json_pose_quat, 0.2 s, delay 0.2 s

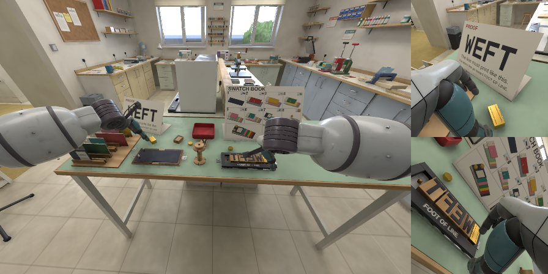R 616 -330 58, -4 -40 -92, 99 -17 3, 37, tips 22 19 153, 22 97 154, 9 54 93. L 864 247 67, 24 -35 -91, -82 -57 0, 49, tips 21 -10 153, 21 -105 155, 9 -54 93. Camera 237 -11 477, 80 -10 -59, -12 -99 0
{"right": {"position": [0.616, -0.330, 0.058], "rotation": [0.144, 0.750, 0.629, -0.145], "gripper": 0.037, "thumb": [0.022, 0.019, 0.153], "index": [0.022, 0.097, 0.154], "middle": [0.009, 0.054, 0.093]}, "left": {"position": [0.864, 0.247, 0.067], "rotation": [0.101, 0.866, -0.451, 0.191], "gripper": 0.049, "thumb": [0.021, -0.010, 0.153], "index": [0.021, -0.105, 0.155], "middle": [0.009, -0.054, 0.093]}}

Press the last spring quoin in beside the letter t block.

{"right": {"position": [0.616, -0.330, 0.067], "gripper": 0.049, "thumb": [0.021, 0.011, 0.153], "index": [0.021, 0.104, 0.154]}, "left": {"position": [0.872, 0.230, 0.051], "rotation": [0.093, 0.867, -0.457, 0.175], "gripper": 0.044, "thumb": [0.021, -0.016, 0.153], "index": [0.021, -0.101, 0.155]}}
